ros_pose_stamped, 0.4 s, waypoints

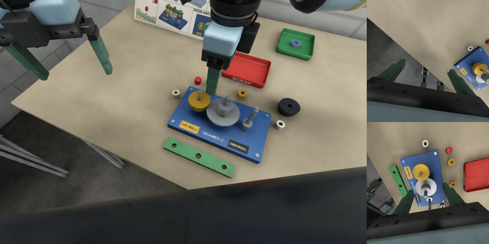R 454 -115 148, -1 -1 -100, 85 -53 0, 73. L 469 165 185, 0 0 -100, 0 -100 0, 110. Camera 202 -8 405, 50 -6 -86, -13 -99 0
right_pose: {position: {x: 0.4544, y: -0.1149, z: 0.1483}, orientation: {x: 0.874, y: 0.486, z: -0.008, w: 0.004}}
right_gripper: {position: 0.0725}
left_pose: {position: {x: 0.4688, y: 0.1647, z: 0.1852}, orientation: {x: -1.000, y: 0.000, z: 0.000, w: 0.000}}
left_gripper: {position: 0.1100}

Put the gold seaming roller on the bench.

right_pose: {position: {x: 0.4563, y: -0.0809, z: 0.0905}, orientation: {x: 0.874, y: 0.486, z: -0.002, w: 0.003}}
left_pose: {position: {x: 0.4687, y: 0.1645, z: 0.1851}, orientation: {x: -1.000, y: 0.000, z: 0.000, w: 0.000}}
